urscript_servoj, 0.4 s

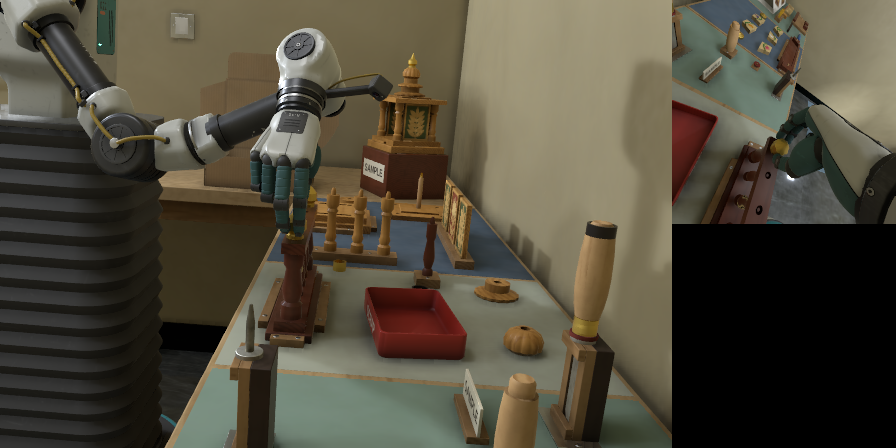R joints 38 18 80 -25 -112 76, 499 -462 934, 0 0 -100, -11 -99 0, 22, tips 14 28 124, 24 65 125, 6 65 124, -10 40 65, -21 39 59. Torso joints 336. Base. Camera 568 -1233 1117, -2 97 -23, 100 4 7
servoj([0.6686, 0.3084, 1.3913, -0.4345, -1.9556, 1.3249])
rq_move(197)
set_thumb([0.014, 0.028, 0.124])
set_index([0.024, 0.065, 0.125])
set_middle([0.006, 0.065, 0.124])
set_ring([-0.010, 0.040, 0.065])
set_little([-0.021, 0.039, 0.059])
set_torso([0.336])
set_base([0.000, 0.000, 0.0000])

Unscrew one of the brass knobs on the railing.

servoj([0.4878, 0.4399, 1.6751, -0.1326, -1.7651, 0.9256])
rq_move(239)
set_thumb([0.017, 0.045, 0.120])
set_index([0.023, 0.058, 0.123])
set_middle([0.006, 0.058, 0.122])
set_ring([-0.010, 0.040, 0.061])
set_little([-0.020, 0.039, 0.055])
